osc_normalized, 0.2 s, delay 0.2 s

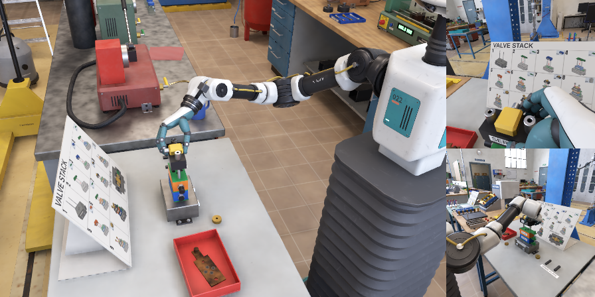R 546 -379 1027, 22 64 -74, 97 -24 7, 39, tips 15 21 124, 21 76 125, 3 75 126, -13 74 121, -29 71 109. Base. Camera 906 539 1725, -41 -71 -58, -88 48 2

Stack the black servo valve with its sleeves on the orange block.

[0.001, -0.001, -0.019, 0.000, 0.000, 0.000, 0.49, 0.000, 0.000, 0.000, 0.000, 0.000, 0.000, 0.000, 0.000, 0.000, 0.000, 0.000, 0.000, -0.008, -0.006, 0.000, 0.000, 0.000, 0.000]
